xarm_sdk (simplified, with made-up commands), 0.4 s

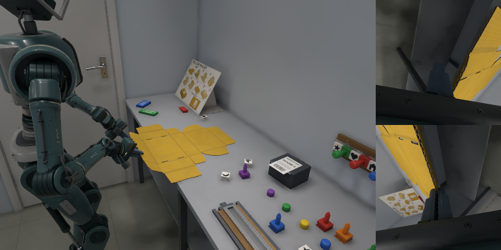R 348 -90 799, 76 35 -55, -58 0 -81, 3. L 349 128 759, 61 -10 -78, 79 5 61, 0. Base. Camera 108 -1113 1456, 38 81 -44, 90 -43 0
right.set_servo_cartesian([348.5, -89.7, 799.3, -123.9, 11.7, -73.2])
right.set_gripper_position(24)
left.set_servo_cartesian([348.9, 127.6, 758.8, 142.1, 6.2, 89.0])
left.set_gripper_position(0)
base.move(0.0, 0.0, 0.0)

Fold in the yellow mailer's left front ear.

right.set_servo_cartesian([348.8, -89.0, 799.0, -124.6, 12.2, -73.0])
right.set_gripper_position(0)
left.set_servo_cartesian([375.3, 134.0, 799.7, 142.1, 6.1, 89.0])
left.set_gripper_position(3)
base.move(0.1, -0.2, 0.0)
